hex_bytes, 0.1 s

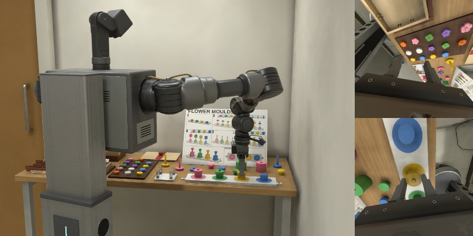R 274 521 1667, 0 100 0, -10 0 -100, 39. L -290 430 1830, 32 90 -30, 68 0 73, 54. Base. Camera 574, 0 17 99, 100 1 0

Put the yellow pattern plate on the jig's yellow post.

800800800800800800AE580080080080080080081A800800800
